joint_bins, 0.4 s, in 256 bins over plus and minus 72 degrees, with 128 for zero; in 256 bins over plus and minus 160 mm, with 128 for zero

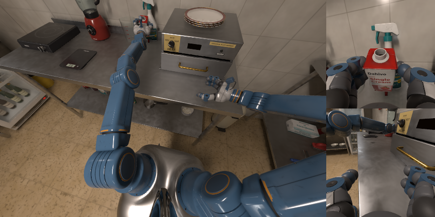R joints 39 25 26 122 69 53 -53, 457 -98 88, 33 92 -21, 94 -34 0, 85, tips 0 -55 116, 15 53 117, -15 53 117. L joints 13 72 10 24 -12 -16 70, 866 362 164, 97 20 12, 20 -98 -3, 48, tips 0 37 116, 15 -34 117, -16 -33 117. Torso joints 75. Camera 47 17 494, 51 13 -85, 25 -97 0

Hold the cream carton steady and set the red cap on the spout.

128 128 128 128 128 128 128 191 128 128 128 128 128 128 128 128 128 131 135 130 126 118 120 135 73 128 128 128 128 128 128 128 128 128 128
